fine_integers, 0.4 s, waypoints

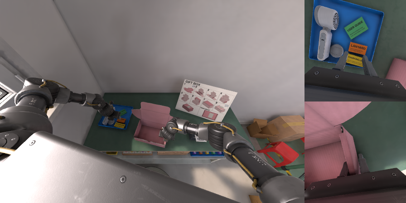R 437 1 800, 23 2 -97, 4 -100 -2, 22. L 449 433 874, 26 4 -97, 13 -99 0, 44. Base. Camera 119 20 1626, 60 18 -78, 29 -96 0
43695,123,79977,-31008,-575,-3581,2152,44918,43301,87405,-30868,-1966,-4107,4367,0,0,0

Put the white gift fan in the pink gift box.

43940,109,78497,-31029,-563,-4046,2152,47709,52933,87366,-31314,-1858,-377,4367,-1,0,-5
